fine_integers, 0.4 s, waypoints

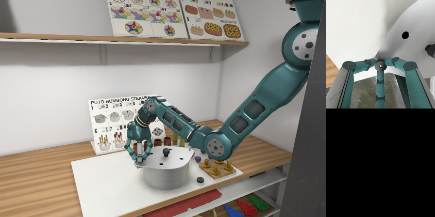R 373 407 128, 0 0 -100, -40 -91 0, 25, tips 0 -21 151, 18 10 151, -18 10 151. Base. Camera -420 351 573, 96 -4 -28, -4 -100 2
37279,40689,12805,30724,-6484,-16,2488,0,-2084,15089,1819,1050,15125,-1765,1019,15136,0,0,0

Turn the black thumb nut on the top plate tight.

37266,40550,12831,31182,3628,34,2913,0,-2344,15131,1970,1179,15164,-1914,1148,15168,-1,0,-1
